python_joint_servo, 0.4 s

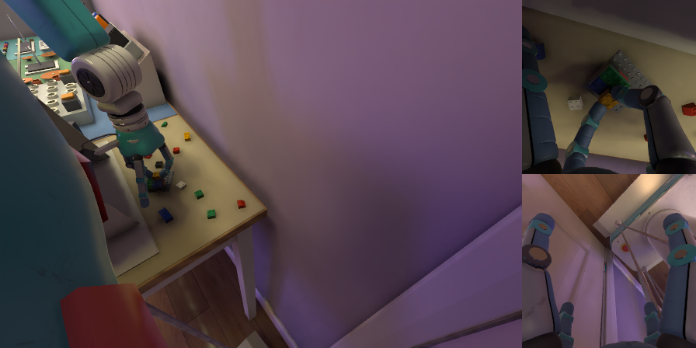R joints 12 39 -86 97 -164 60 172, 122 -222 670, -1 0 -100, 0 100 0, 126, tips 0 -73 123, 72 0 123, 0 72 123, -72 0 123. L joints 45 89 -109 117 48 -32 25, 201 475 840, 0 0 -100, -81 59 0, 12, tips 0 12 123, 89 0 115, 0 -13 123, -83 0 118. Torso joints 591. Base. Head 47 45. Camera 131 60 1188, 48 52 -71, 73 -68 0
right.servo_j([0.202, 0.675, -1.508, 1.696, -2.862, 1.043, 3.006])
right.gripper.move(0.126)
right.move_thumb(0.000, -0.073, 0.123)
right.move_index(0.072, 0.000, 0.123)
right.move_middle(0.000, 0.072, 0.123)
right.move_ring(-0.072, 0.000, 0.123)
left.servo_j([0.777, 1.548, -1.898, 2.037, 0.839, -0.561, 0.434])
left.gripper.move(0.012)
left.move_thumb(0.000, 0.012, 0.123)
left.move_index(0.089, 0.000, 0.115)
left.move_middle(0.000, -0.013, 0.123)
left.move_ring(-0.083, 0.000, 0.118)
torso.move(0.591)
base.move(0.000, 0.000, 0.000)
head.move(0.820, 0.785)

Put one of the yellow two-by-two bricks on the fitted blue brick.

left.servo_j([0.772, 1.544, -1.897, 2.030, 0.835, -0.557, 0.435])
left.gripper.move(0.000)
left.move_thumb(0.000, 0.007, 0.120)
left.move_middle(0.000, -0.005, 0.119)
head.move(0.818, 0.784)
